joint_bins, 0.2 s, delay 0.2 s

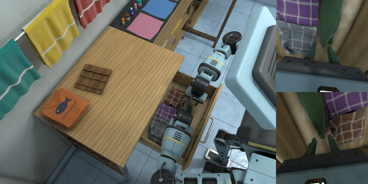R joints 94 36 -93 118 62 -84 -5, 387 -120 694, 0 0 -100, 100 -2 0, 38. L joints 95 30 -94 115 62 -84 -4, 390 91 692, 0 -1 -100, -100 2 0, 38. Torso joints 349. Base. Camera 393 494 1811, 25 -41 -88, -87 -49 -2

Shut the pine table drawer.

137 130 137 134 142 118 128 74 137 130 137 134 141 119 128 81 128 128 128 128
